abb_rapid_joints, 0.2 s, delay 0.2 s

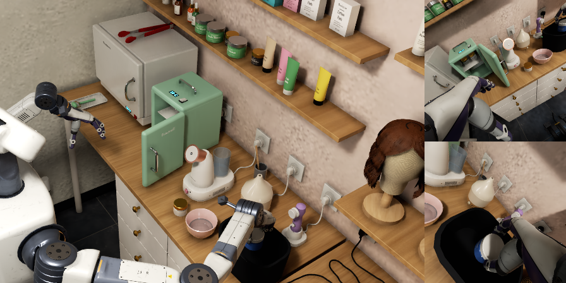R joints 77 40 -80 70 73 -51 12, 719 -235 957, 0 0 -100, 94 35 0, 55, tips 15 11 125, 24 81 125, 6 81 125, -10 40 59, -21 40 53. L joints 0 61 27 131 75 -90 30, 416 349 1076, -1 -22 -97, -100 5 0, 96, tips 15 12 123, 21 -106 124, 4 -106 125, -13 -107 122, -28 -104 102. Torso joints 724. Base. Camera -162 -1051 2265, 50 61 -62, 80 -59 7
T_ROB_R: MoveAbsJ [77.3,39.6,-80.5,70.1,72.8,-51.4,12.0], vmax, fine, tool0;
T_ROB_R: g_MoveTo 54.7;
T_ROB_R: Set_thumb [15.0,11.4,124.6];
T_ROB_R: Set_index [23.7,81.2,125.4];
T_ROB_R: Set_middle [5.6,81.0,125.3];
T_ROB_R: Set_ring [-9.5,39.9,59.2];
T_ROB_R: Set_little [-21.2,40.3,53.4];
T_ROB_L: MoveAbsJ [0.0,60.9,26.9,130.9,74.9,-90.1,30.3], vmax, fine, tool0;
T_ROB_L: g_MoveTo 96.0;
T_ROB_L: Set_thumb [15.0,12.0,123.1];
T_ROB_L: Set_index [21.1,-105.7,124.2];
T_ROB_L: Set_middle [4.0,-106.2,125.3];
T_ROB_L: Set_ring [-12.6,-106.9,121.5];
T_ROB_L: Set_little [-28.2,-104.4,102.2];
Set_torso [724.2];
Set_base [0.0,0.0,0.0];

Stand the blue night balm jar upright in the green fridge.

T_ROB_R: MoveAbsJ [82.2,41.8,-78.4,79.9,81.9,-58.6,1.6], vmax, fine, tool0;
T_ROB_R: g_MoveTo 40.8;
T_ROB_R: Set_thumb [16.2,27.4,122.7];
T_ROB_R: Set_index [22.9,72.2,124.6];
T_ROB_R: Set_middle [5.8,71.2,123.6];
T_ROB_R: Set_ring [-9.5,41.2,55.5];
T_ROB_R: Set_little [-21.3,41.5,50.8];
T_ROB_L: MoveAbsJ [6.2,56.0,16.2,126.4,78.8,-82.3,32.8], vmax, fine, tool0;
